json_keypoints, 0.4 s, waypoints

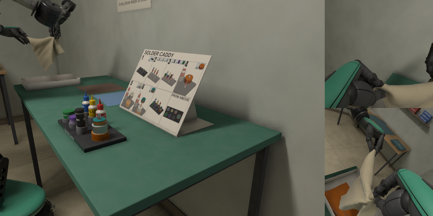R 502 -181 315, -2 12 -99, 21 97 11, 0, tips 11 45 121, 23 53 126, 5 59 128, -13 47 121, -27 49 109. L 476 -4 297, 34 -68 -65, -94 -18 -30, 0, tips 15 -42 125, 22 -52 126, 4 -45 124, -12 -47 122, -27 -49 110. Base. Camera -794 -1180 334, 93 22 -30, 24 -97 0
{"right": {"points": [504.0, -195.2, 434.0, 499.6, -190.9, 313.8, 503.7, -171.4, 316.0], "thumb": [10.9, 45.3, 121.0], "index": [23.3, 52.8, 126.0], "middle": [5.3, 58.6, 127.5], "ring": [-12.5, 47.0, 121.4], "little": [-27.1, 49.1, 109.4]}, "left": {"points": [434.9, 78.1, 375.1, 466.4, -5.3, 294.2, 485.1, -1.8, 300.3], "thumb": [15.1, -41.8, 125.0], "index": [22.2, -51.7, 126.1], "middle": [4.1, -44.6, 123.9], "ring": [-12.1, -47.0, 121.9], "little": [-27.2, -49.3, 109.6]}, "base": [0.0, 0.0, 0.000]}

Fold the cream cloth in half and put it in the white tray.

{"right": {"points": [506.0, -193.6, 415.9, 496.9, -185.5, 296.1, 504.5, -167.1, 298.4], "thumb": [19.0, 70.3, 108.0], "index": [19.4, 33.1, 116.8], "middle": [5.1, 42.3, 119.6], "little": [-27.0, 49.1, 109.4]}, "left": {"points": [430.8, 61.0, 411.0, 474.3, -2.8, 318.6, 492.3, 1.6, 326.1], "thumb": [19.9, -78.6, 104.8], "index": [18.2, -28.2, 114.7], "middle": [5.5, -37.4, 120.0], "ring": [-12.1, -47.6, 121.9], "little": [-27.1, -49.2, 109.6]}, "base": [0.1, 0.0, 0.000]}
